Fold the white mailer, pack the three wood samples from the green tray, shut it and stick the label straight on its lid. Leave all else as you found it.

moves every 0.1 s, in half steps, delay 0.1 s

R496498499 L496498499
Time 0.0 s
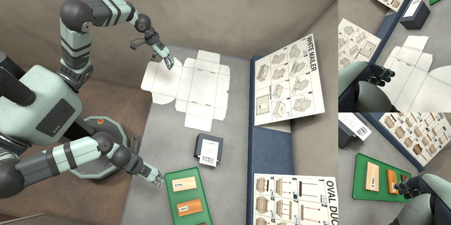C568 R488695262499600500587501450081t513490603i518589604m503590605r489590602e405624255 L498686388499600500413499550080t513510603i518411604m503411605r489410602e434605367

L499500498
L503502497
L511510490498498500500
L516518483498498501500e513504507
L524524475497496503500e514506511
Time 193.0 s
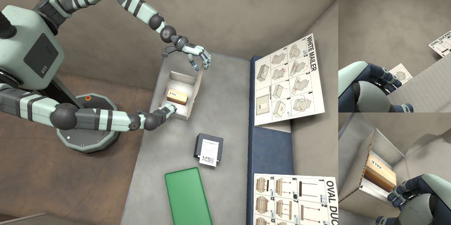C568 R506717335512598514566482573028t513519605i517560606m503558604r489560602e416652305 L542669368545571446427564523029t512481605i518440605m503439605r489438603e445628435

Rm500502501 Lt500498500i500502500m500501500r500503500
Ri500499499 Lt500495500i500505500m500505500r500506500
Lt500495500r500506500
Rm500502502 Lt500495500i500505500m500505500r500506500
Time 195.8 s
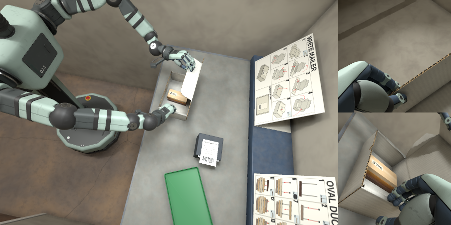C568 R505716334513598514566481573028t513519605i518559606m504560606r489560602e417653305 L530679371568542440457589513000t513466604i517457605m505455604r490455604e449643438

Ri500501500 L494522508500500500500t501496499i500496501m498499501r499501500
L494520510502500508500t501496498m499499500r500501500
L494522510503500512500
Ri500501500 L496528509504500515500i500499500m500501499r500503499
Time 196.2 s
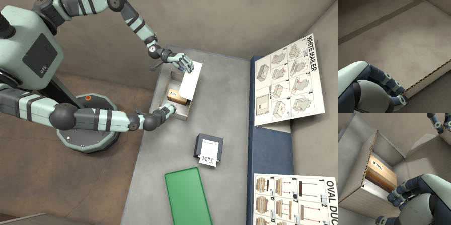C568 R506716334512598514566481573028t513519605i518559605m504560606r489560602e416653305 L529681372568541439458590513003t513468604i517453606m503452606r489451605e449643439

L498534507507500517500t501497499i500498500m499500499r500503498
L500538506507500519500t501501499i500494500m499498499r500500498
L500542508506500521500t501499499i500497500m500502498
L502540508506500521500t502502499i500495500m500501498r501503496
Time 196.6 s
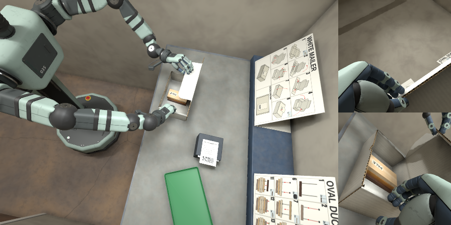C568 R505716334512598514566481573028t513519605i518560605m504560606r489560602e416653305 L528685372564549441450585516013t512472604i517449606m502444607r488442606e448641440

L502536506505498519500t502505499i500494500m501500497r501502495
L498512501503500510500t500510500i501491500m501493499r501498496
L494490500500500500500t499512501i501490500m501490501r501495497
L494476502498500492500i501492500m500492501r500492498
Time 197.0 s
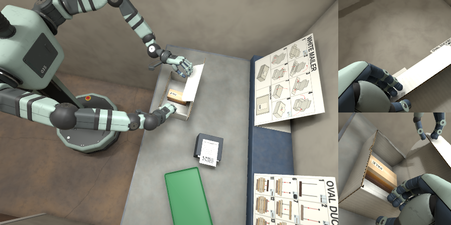C568 R506716335512598514566481573027t513519605i518558605m504559605r489560602e416652305 L528689373560555442443580518024t513479604i517441606m503442604r490440601e448639441

Ri500503501m499502500 L489474505496500493500r500494499
L468480526496500499500m500498500r500496501
R498498499 L450486550496498507500i500500499r500501502
R497472497502506501500 L463496558491494519500r500502502
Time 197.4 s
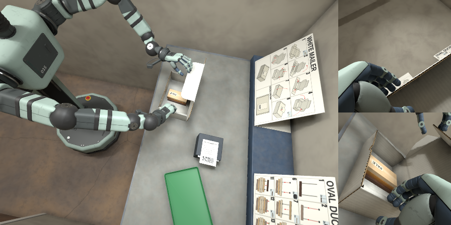C568 R506716335512598514566481573028t513519605i518559605m503560605r489560602e416652305 L523685377562552441445582516038t512485604i518435606m503434605r490433600e446635446

R496446493507514502500i500502500m501500500 L490500553487492527500i500501500m500502500
R498444486513524502500i500499500 L511504545484490532500r499502501
R498466484520528503500 L517504539485490533500t500499500m500501500
R497482482521530502500 L519504536485490533500m500501500r500501500
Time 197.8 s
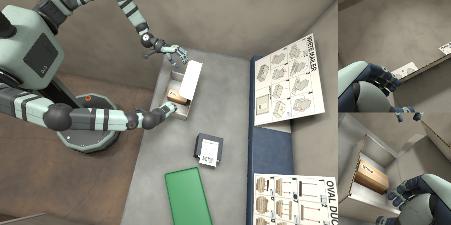C568 R506708333512597519574478563029t513519605i518561606m504560605r489560602e414645299 L522686388555558440429571504037t512485604i518436605m503436605r489435602e442631455

R497486482519530501500 L519504538484490532500
R498486484520532503500e482506466 L520506540484488532500m500501500
R498488486520532503500e485512469 L520504540485488533500t500499500i500501500m500501500r500501500
R498492484520530503500e487510475 L520504540486490533500
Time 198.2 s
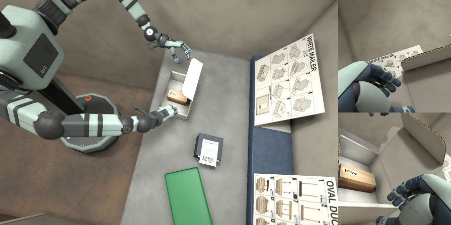C568 R506705330516594530587472541029t513519604i518560606m504560605r489560602e410645292 L526687395545563437415552491035t513485604i518436605m503436605r490436602e439630460

R496492485520530503500 L519504538486490531500i500501500m500501500
R497490482520532503500 L520506540484490532500
R497490482520532503500 L520506540484490532500t500499500i500501500m500501500r500501500
R498490484521530502500 L525508537486490533500
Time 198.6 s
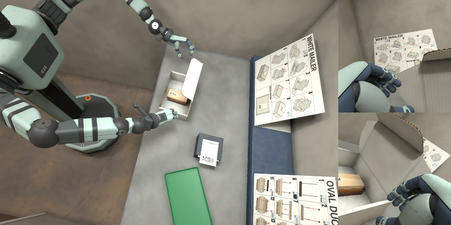C568 R506704327522590538594470517029t513519604i518560606m504560605r489560602e406645287 L531689404534565432406529480034t513484604i518438605m503437605r490437602e438630462

R496492487521530502500t500499500i500501500r500501500 L535508534486490531500
R498492484520530503500 L553508526485490529500
R498492484518530503500 L569508518489490526500
R498492486517526501500 L571508503492494517500
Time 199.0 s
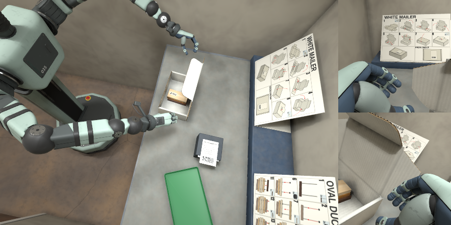C568 R507702324529584545595471491030t513518604i518561606m504560605r489561602e404646283 L540691410525565428404505472032t513483604i518438605m503438605r490438602e442635457

R497494490515522500500 L564504490
R497494490513520501500 L558502486
R499490488515524502500 L537498490
R498490486518528503500m500501500 L512498497
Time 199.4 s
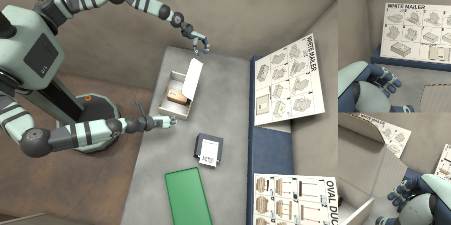C568 R507700322537579548593474473030t513518604i518561606m504560605r489561602e402647281 L554693408522564427404499470032t513483604i518438605m503438605r490438602e449647444

R498490486520530503500
R499488488520530503500
R502490485520530503500 L496498499
R503490482520530503500t500499500
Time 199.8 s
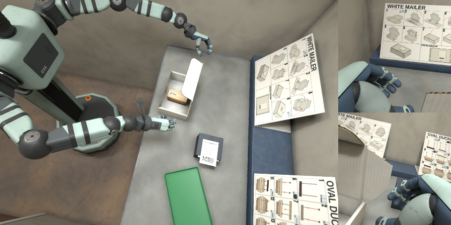C568 R508698319546573550585481450030t513518604i518561606m504561605r489561602e402647280 L554692408523564427405500470032t513483604i518438605m503438605r490438602e449648443

R505492482520532503500i500501500
R508488483520532503500
R514486484520532503500e518512518
R522484481520530503500
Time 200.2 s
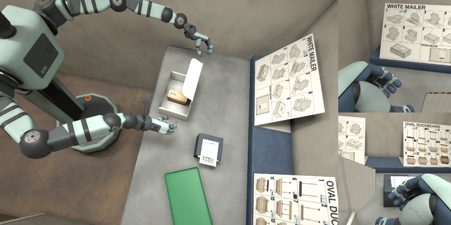C568 R510696315555567549571492430031t513517604i518562606m504561605r489561602e403648282 L555692408523564427405500470032t513483604i518438605m503438605r490438602e449648443

R545482477513522502500
R571480472507512502500
R559482479
R524490491
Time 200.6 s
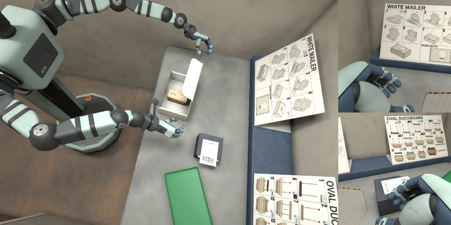C568 R522693310561564547561500421031t513517604i518562606m504561605r489561602e410649291 L555692408523564427405500470032t513483604i518438605m503438605r490438602e449648443

R499494498499500498500
R493496498 L491494498
R496498499t500501500i500499500 Li500501500m500501500r500501500
R502500520500502500500 L486498479t500497500i500502500
